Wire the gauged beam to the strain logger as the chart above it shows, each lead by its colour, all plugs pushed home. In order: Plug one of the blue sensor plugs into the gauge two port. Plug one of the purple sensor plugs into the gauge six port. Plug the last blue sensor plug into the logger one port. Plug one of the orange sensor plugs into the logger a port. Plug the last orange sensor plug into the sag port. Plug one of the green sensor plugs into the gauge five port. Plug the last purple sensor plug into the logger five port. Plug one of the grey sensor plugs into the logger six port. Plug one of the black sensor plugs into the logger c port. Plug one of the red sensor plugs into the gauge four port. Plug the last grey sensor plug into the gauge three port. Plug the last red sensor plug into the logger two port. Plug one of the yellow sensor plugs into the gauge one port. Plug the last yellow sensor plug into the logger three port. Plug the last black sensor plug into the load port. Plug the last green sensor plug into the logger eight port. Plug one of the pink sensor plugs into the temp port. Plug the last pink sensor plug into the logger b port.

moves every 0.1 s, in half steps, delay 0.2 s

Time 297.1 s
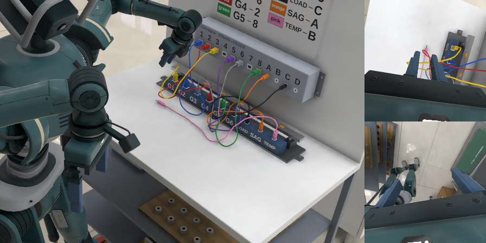C534 R470673441500600500477500403110e399637427 L500726666466589531567500574024e449676678

hold
L500500500
hold
hold
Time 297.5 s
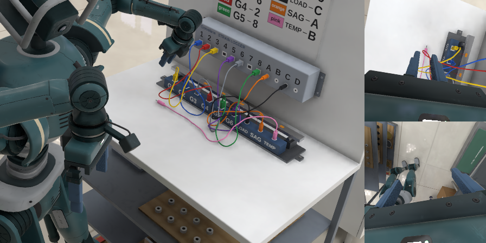C534 R470673441500600500477500403110e399637427 L500726667465588531567500574024e449675678

hold
L491508516500502502500
L481522535
L472544549e464476499
L470564553
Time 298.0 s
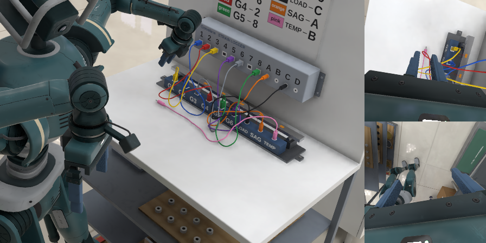C534 R470673441500600500477500403110e399637427 L499728669465588531567500574024e448675678

L476578545
L487586532
L497588518
L504584506
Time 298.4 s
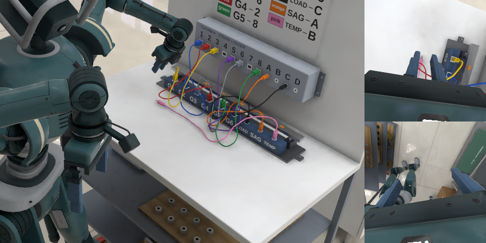C534 R470673441500600500477500403110e399638427 L493742679465588531567501574024e442671678

L510572494
L515558485
L517542481
L517528483
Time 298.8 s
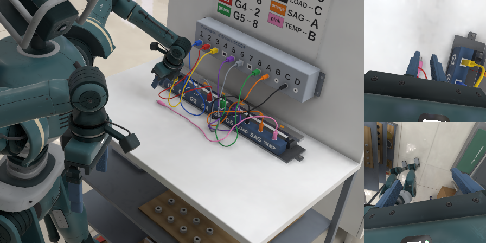C534 R470673441500600500477500403110e399638427 L494759679465588532567500574024e448673678

L512514492
hold
hold
hold
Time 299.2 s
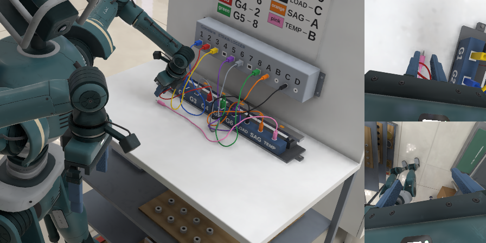C534 R470673441500600500477500403110e399638427 L497764677465588532567500574024e454677677

L500508498
L500518498498502500500
L500524498
L500522498
L500512498
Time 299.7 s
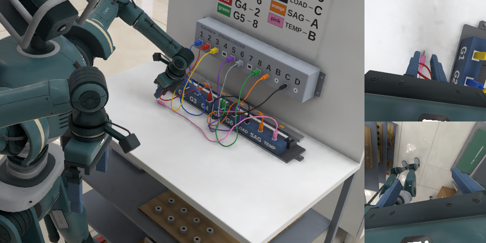C534 R470673441500600500477500403110e399638427 L497766677465588531568501574024e454677677

hold
hold
L510500492
L517502483
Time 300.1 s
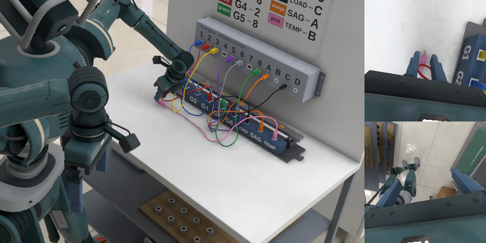C534 R470673441500600500477500403110e399638427 L497769676465588531568501573024e456678677

L516506487
L506510496
L500514500
L498516500
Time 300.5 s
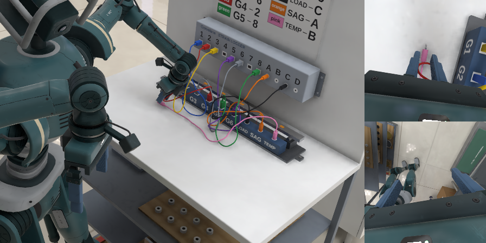C534 R470673441500600500477500403110e399638427 L500769674465588531568501573024e458679676

L500514500
L500510500
hold
L500502500
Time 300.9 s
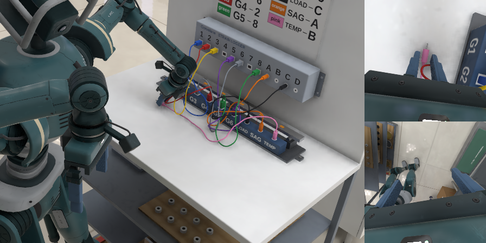C534 R470673441500600500477500403110e399638427 L500772674465588531568501573024e459680676

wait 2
L500502500
L500504500
L500504500
hold
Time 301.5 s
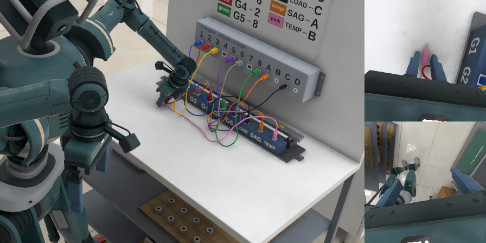C534 R470673441500600500477500403110e399638427 L499773674465588531568501573024e460681676

hold
L500504500
L500506500
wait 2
L500506500500498498500
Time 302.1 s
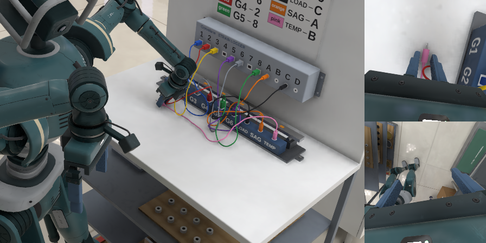C534 R470673441500600500477500403110e399637427 L499773674465588531568501574024e460681676

L502506498500498498476
hold
hold
hold
L502504502
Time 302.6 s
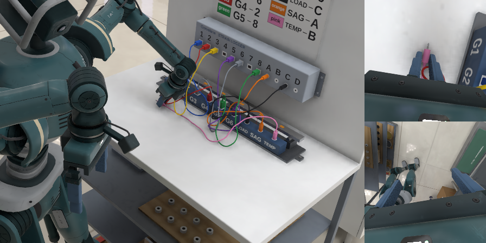C534 R469673441500600500477500403110e399638427 L499773673465588531567501574013e460681676

L494494496
L483482483
L462476457
L448474434
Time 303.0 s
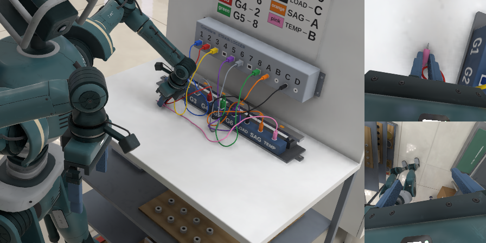C534 R470673441500600500477500403110e399638427 L499773673465589531567500574013e459680676

L451468416
L464460403
L488448400500506500500
L510438404498514500500
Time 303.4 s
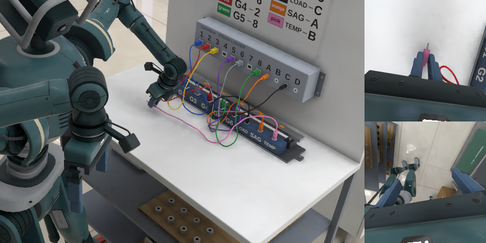C534 R470673441500600500477500403110e399638427 L490767661466589532567500574013e455677677

L535432415496524498500
L553430426492532494500
L566434440488538490500
L572436447482542489500
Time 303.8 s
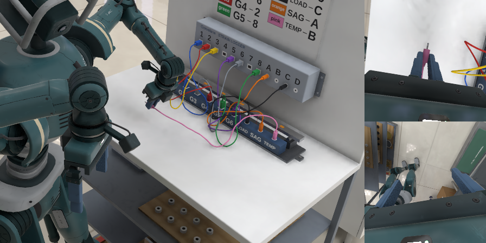C534 R470673441500600500477500403110e399637427 L491754641470589534574500567013e461680676

L576438453478544489500
L577442459476546489500
L581446465476548491500
L583448471480548493500e532496489
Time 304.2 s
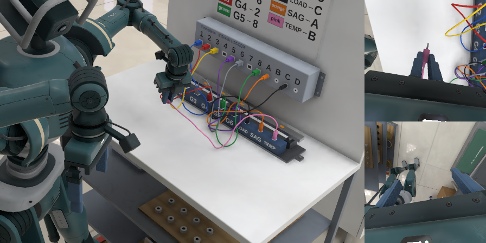C534 R470673441500600500477500403110e399637427 L506741629486595528591501542013e468683674

L589452477488550496500e547498482
L593458483496550498500
L596468492508550500500
L598476502518550497500
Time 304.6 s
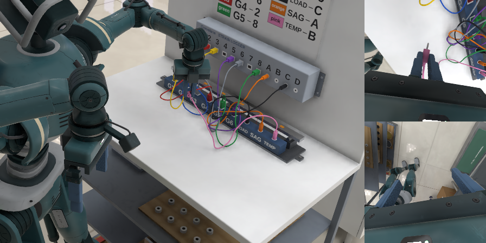C534 R470673441500600500477500403110e399637427 L524730622499599516600500508013e475683671

L601486512524548493500
L601494520528546489500
L601504530528544487500
L603510538526544487500
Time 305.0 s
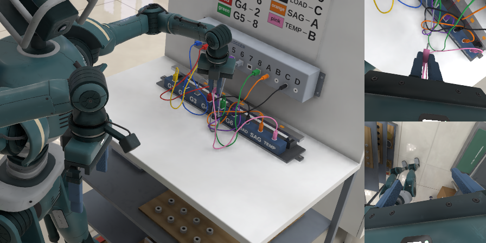C534 R470673441500600500477500403110e399637427 L545724622507597524596500472013e489684662

L604514546520542487500e517498485
L604514550514538489500e514500487
L598512552508530492500e515502485
L588512551504522496500e519500481
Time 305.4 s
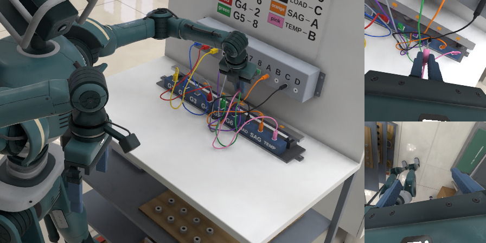C534 R470673441500600500477500403110e399638427 L566726629524591535582500443013e494685658

L568508546502512498500
L545502538
L521500525502502498500
hold
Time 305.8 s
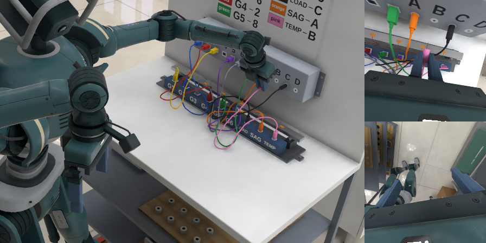C534 R470673441500600500477500403110e399638427 L585728640532589533572500430013e499685653

hold
L500502500
L502502502
L510502508
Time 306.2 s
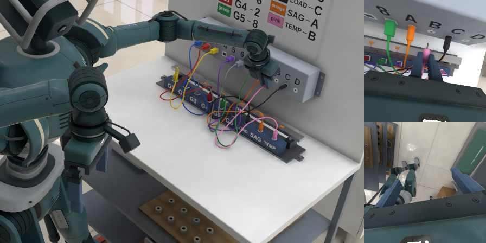C534 R470673441500600500477500403110e399638427 L587728643533588533571500429013e499685653

L519502515
L519500515498500500500
L512500512
L508500508
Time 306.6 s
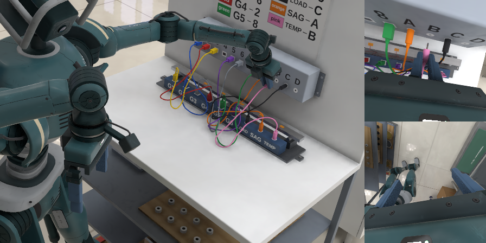C534 R470673441500600500477500403110e399638427 L589729644533589533571500430013e500685651

L508500508
L508500508
L506500508
L504500506
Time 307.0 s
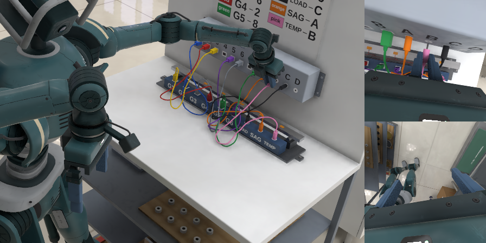C534 R470673441500600500477500403110e399638427 L592729646533589532571500429013e501685650

hold
hold
hold
L504504504
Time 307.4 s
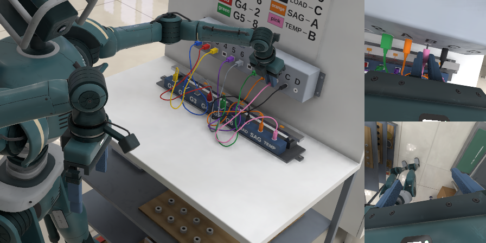C534 R470673441500600500477500403110e399638427 L592728647533589532571499430013e502685650

L506504506
hold
hold
hold
L506502506
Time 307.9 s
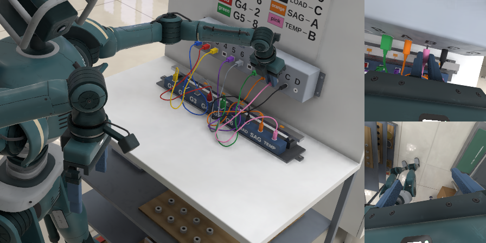C534 R469673441500600500477500403110e399638427 L593728647533589532571500430013e502685649

L508502510
L508502510
L510502512
L513504514
L515504515
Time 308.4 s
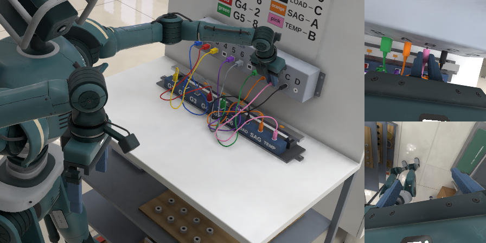C534 R469673441500600500477500403110e399638427 L593728648532589532571500430013e503685649

L517504517
L513504514
L513504514
hold
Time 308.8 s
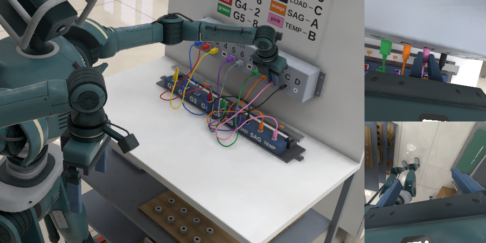C534 R469673441500600500477500403110e399638427 L594728649532589532571500430013e504685647

hold
L508502508502500496512
L502502502
L496504494502500498500
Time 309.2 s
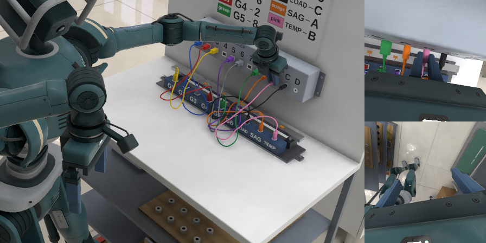C534 R469673441500600500477500403110e399638427 L595728649532589532571500430014e504685647

L494498494
hold
hold
hold
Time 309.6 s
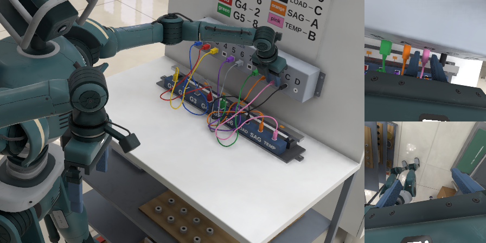C534 R470673441500600500477500403110e399638427 L594728649533589533571500430025e503685648

hold
hold
L496482494
L488464488
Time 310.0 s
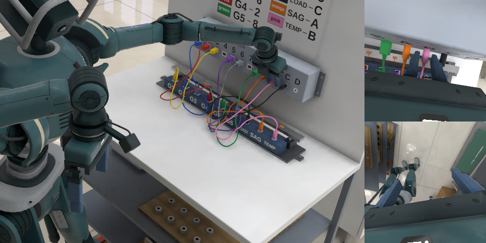C534 R470673441500600500477500403110e399638427 L594728649533589533571500430025e503685648

L475444485502504498500
L464432487504508496500
L446430502510514490500
L431438517513520485500
